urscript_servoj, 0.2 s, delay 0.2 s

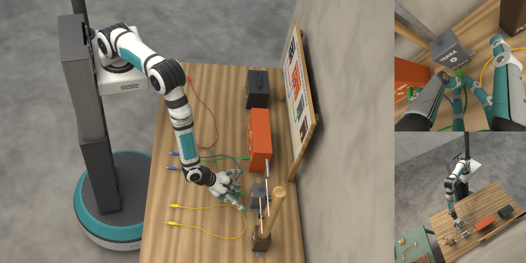R joints 66 70 93 -69 -41 -159, 451 -503 70, 74 -17 -65, -63 14 -76, 1, tips 0 0 138, 90 -29 145, 12 5 144, -12 4 144, -89 -29 145. Torso joints 874. Base. Camera 14 -1300 1600, 18 59 -79, 97 -24 5
servoj([1.1539, 1.2157, 1.6205, -1.1999, -0.7185, -2.7684])
rq_move(253)
set_thumb([0.000, 0.000, 0.138])
set_index([0.090, -0.029, 0.145])
set_middle([0.012, 0.005, 0.144])
set_ring([-0.012, 0.004, 0.144])
set_little([-0.089, -0.029, 0.145])
set_torso([0.874])
set_base([0.000, 0.000, 0.0000])

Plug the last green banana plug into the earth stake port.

servoj([1.1431, 1.2327, 1.5606, -1.2850, -0.7133, -2.6982])
rq_move(255)
set_thumb([0.000, 0.004, 0.135])
set_index([0.089, -0.029, 0.145])
set_middle([-0.002, -0.003, 0.136])
set_ring([0.003, -0.004, 0.135])
set_little([-0.089, -0.029, 0.146])
